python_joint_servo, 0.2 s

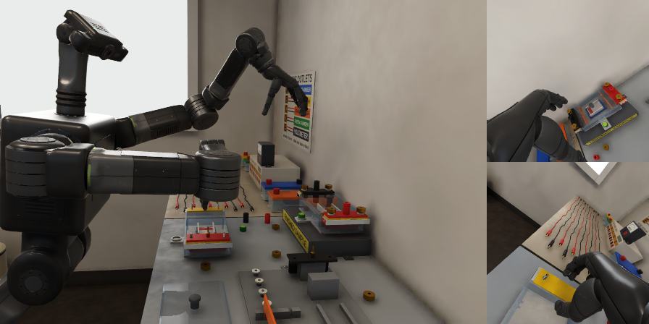R joints 93 -2 -90 91 84 -49 5, 357 231 83, -2 6 -100, 1 100 6, 45, tips 15 17 125, 24 76 125, 7 77 126, -10 40 66, -21 39 60. L joints 108 22 -51 74 58 -108 39, 587 147 386, 0 0 -100, -100 0 0, 96, tips 15 12 123, 21 -106 124, 4 -106 125, -13 -107 122, -28 -104 102. Torso joints 221. Base. Camera 326 -903 442, 13 97 -19, 99 -13 3
right.servo_j([1.616, -0.041, -1.579, 1.582, 1.468, -0.860, 0.084])
right.gripper.move(0.045)
right.move_thumb(0.015, 0.017, 0.125)
right.move_index(0.024, 0.076, 0.125)
right.move_middle(0.007, 0.077, 0.126)
right.move_ring(-0.010, 0.040, 0.066)
right.move_little(-0.021, 0.039, 0.060)
left.servo_j([1.886, 0.378, -0.896, 1.297, 1.011, -1.893, 0.682])
left.gripper.move(0.096)
left.move_thumb(0.015, 0.012, 0.123)
left.move_index(0.021, -0.106, 0.124)
left.move_middle(0.004, -0.106, 0.125)
left.move_ring(-0.013, -0.107, 0.122)
left.move_little(-0.028, -0.104, 0.102)
torso.move(0.221)
base.move(0.000, 0.000, 0.000)

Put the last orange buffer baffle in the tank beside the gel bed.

right.servo_j([1.656, 0.095, -1.568, 1.740, 1.398, -0.882, 0.258])
right.gripper.move(0.032)
right.move_thumb(0.015, 0.023, 0.124)
right.move_index(0.024, 0.073, 0.125)
right.move_middle(0.006, 0.074, 0.125)
left.servo_j([1.886, 0.376, -0.897, 1.296, 1.010, -1.893, 0.683])
